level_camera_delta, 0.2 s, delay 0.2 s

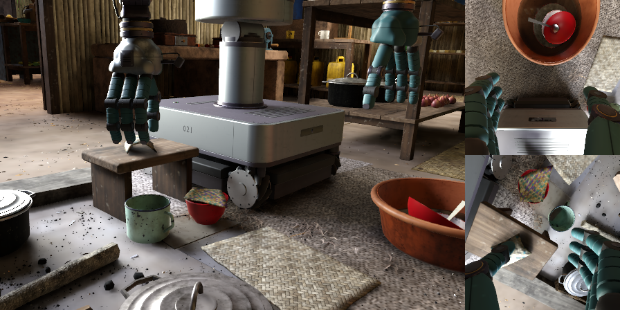R -237 209 1083, 4 100 -3, -16 -2 -99, 138, tips 0 -84 232, 37 82 235, 0 81 235, -37 82 235. L 447 112 1169, 0 100 0, -67 0 -74, 202, tips 0 120 232, 37 -117 234, 0 -117 234, -37 -117 234. Camera 478, 1 25 97, 100 -3 0

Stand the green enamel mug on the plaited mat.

R519524435498532486501t500500500i500500500m500500500r500500500 L500500500500500500500
